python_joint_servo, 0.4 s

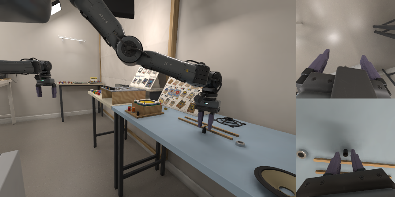R joints -3 35 86 46 -26 -79 -23, 74 -806 835, 0 0 -100, 62 78 0, 32. L joints 0 0 -11 99 3 -99 8, 428 179 874, 0 0 -100, 0 -100 0, 94. Torso joints 554. Camera -510 -545 1055, 98 0 -18, 1 -100 4
right.servo_j([-0.047, 0.610, 1.505, 0.794, -0.457, -1.385, -0.393])
right.gripper.move(0.032)
left.servo_j([0.004, 0.007, -0.186, 1.722, 0.051, -1.725, 0.136])
left.gripper.move(0.094)
torso.move(0.554)

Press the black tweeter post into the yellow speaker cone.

right.servo_j([-0.052, 0.624, 1.486, 0.735, -0.437, -1.334, -0.403])
